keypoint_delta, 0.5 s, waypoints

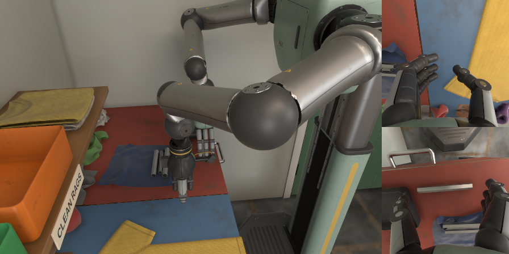R 35 662 910, 0 100 -2, 7 -2 -100, 126, tips 0 -85 140, 23 83 141, 0 83 141, -23 83 142. L -39 605 588, 0 100 -1, 5 -1 -100, 30, tips 0 25 145, 23 -23 147, 0 -23 147, -23 -23 147. Base. Camera 1511, -1 54 84, 100 3 0

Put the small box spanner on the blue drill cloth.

R501533497499500500501500500t500500500i500500500m500501501r500499500 L500500500500500495500500504t500500500i500500500m500499500r500500500
